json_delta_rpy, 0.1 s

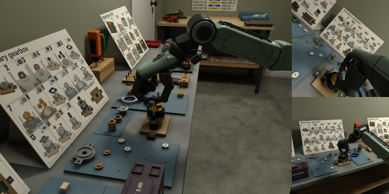R 586 -68 76, 5 -2 -100, 95 -30 6, 2, tips 23 40 129, 25 68 131, 8 54 75, -13 52 67. Camera 753 659 437, -19 -89 -42, -98 21 0

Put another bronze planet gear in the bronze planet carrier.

{"arm": {"position": {"x": -0.8, "y": -0.9, "z": -1.6}, "grip": 0.00}}
